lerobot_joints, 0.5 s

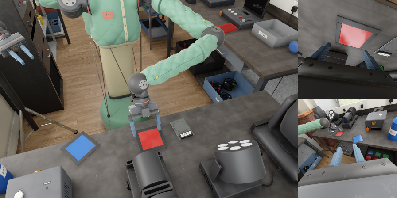R joints 43 121 -52 138 -6 12 -71, 533 -464 287, 76 53 -38, 54 -83 -10, 34. L joints 81 23 -87 93 52 -79 -105, 900 -39 62, 52 -1 -86, -3 100 -3, 100. Torso joints 675. Camera 1395 -175 788, -67 20 -72, 30 95 -2
{"right_j1.pos": 43.4, "right_j2.pos": 120.6, "right_j3.pos": -51.9, "right_j4.pos": 137.8, "right_j5.pos": -5.6, "right_j6.pos": 11.8, "right_j7.pos": -71.1, "right_grip.pos": 31, "left_j1.pos": 81.5, "left_j2.pos": 23.2, "left_j3.pos": -87.1, "left_j4.pos": 93.1, "left_j5.pos": 52.5, "left_j6.pos": -78.8, "left_j7.pos": -105.1, "left_grip.pos": 91, "t1.pos": 674.9}

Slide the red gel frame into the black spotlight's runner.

{"right_j1.pos": 43.5, "right_j2.pos": 120.6, "right_j3.pos": -52.0, "right_j4.pos": 137.8, "right_j5.pos": -5.6, "right_j6.pos": 11.9, "right_j7.pos": -71.1, "right_grip.pos": 31, "left_j1.pos": 81.9, "left_j2.pos": 23.8, "left_j3.pos": -87.3, "left_j4.pos": 91.7, "left_j5.pos": 54.2, "left_j6.pos": -78.1, "left_j7.pos": -109.9, "left_grip.pos": 91, "t1.pos": 674.9}
